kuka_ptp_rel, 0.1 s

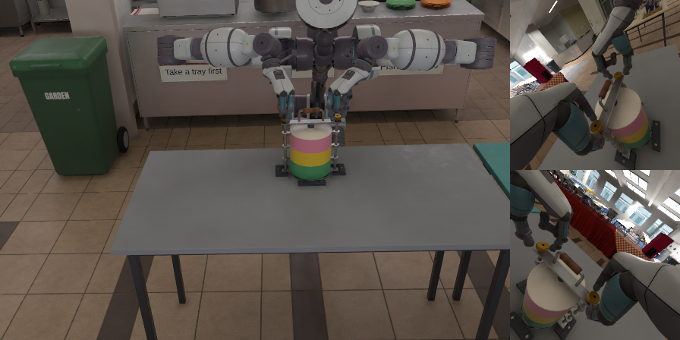R joints 151 63 -93 128 78 -71 53, 652 -175 236, 8 2 -100, 95 29 8, 19, tips 21 31 153, 23 86 155, 9 54 88. L joints 142 48 -85 122 86 -62 35, 650 13 234, 6 -7 -100, -70 71 -9, 19, tips 22 -31 153, 23 -85 155, 9 -55 79. Torso joints 282. Camera 2251 -185 1001, -85 -6 -53, -4 100 -4

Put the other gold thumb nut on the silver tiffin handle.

R: PTP_REL {A1 -0.88, A2 0.76, A3 0.44, A4 -1.74, A5 5.37, A6 3.28, A7 -10.59}
R: GRIP(19.2)
L: PTP_REL {A1 1.30, A2 -1.44, A3 -0.80, A4 0.96, A5 -3.28, A6 -4.52, A7 9.65}
L: GRIP(18.9)
L: SET_middle({middle_x 0.0, middle_y 0.0, middle_z 2.5})
